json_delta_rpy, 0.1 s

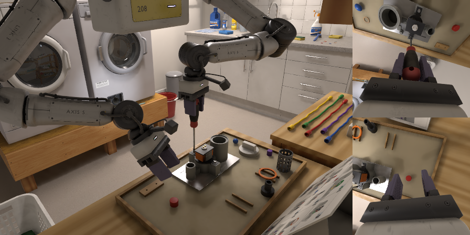R 348 -225 163, 55 25 -80, 42 -91 0, 46. L 250 -14 232, 0 0 -100, 13 -99 0, 33. Base. Camera 761 -579 570, -65 62 -43, 70 71 -4

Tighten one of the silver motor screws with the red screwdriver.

{"left": {"position": {"x": -0.6, "y": -0.7, "z": 0.0}, "rotation": {"roll": 0.0, "pitch": 0.0, "yaw": -11.1}, "grip": 0.00}}
